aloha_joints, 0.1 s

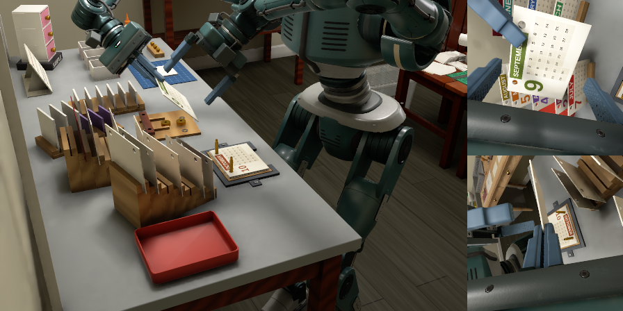R joints 109 55 -114 91 -24 71 -26, 451 -168 1026, -21 78 -58, 61 -36 -71, 1. L joints 118 7 -105 117 -117 63 3, 413 -107 1023, 61 -35 -71, -61 36 -70, 110. Torso joints 355. Base. Camera 1125 682 1464, -63 -59 -51, -68 73 0
[2.059, 0.122, -1.824, 2.034, -2.048, 1.094, 0.045, 1.00, 1.907, 0.965, -1.993, 1.584, -0.421, 1.246, -0.461, 0.01, 0.355, 0.000, 0.000, 0.000]

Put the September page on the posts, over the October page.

[2.053, 0.117, -1.828, 2.024, -2.052, 1.091, 0.043, 1.00, 1.908, 0.966, -1.993, 1.585, -0.422, 1.245, -0.461, 0.00, 0.355, 0.000, 0.000, 0.000]
